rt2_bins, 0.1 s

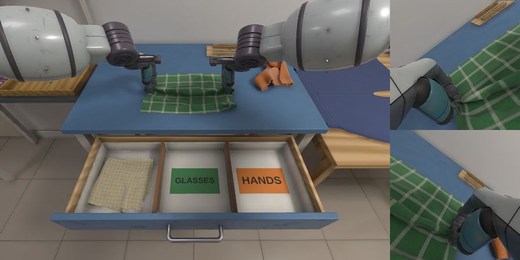R 826 -125 138, 1 -1 -100, 100 3 1, 0, tips 22 47 152, 29 66 154, 6 65 153. L 834 172 138, 0 0 -100, -100 6 0, 0, tips 23 -47 152, 30 -67 154, 6 -67 154. Base. Head 0 50. Camera 231 0 599, 64 0 -77, 0 -100 0

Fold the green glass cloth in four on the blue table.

0 128 129 136 128 128 128 255 128 128 128 128 128 128 128 128 128 128 127 136 128 128 128 255 128 128 128 128 128 128 128 128 128 128 128 128 128 128
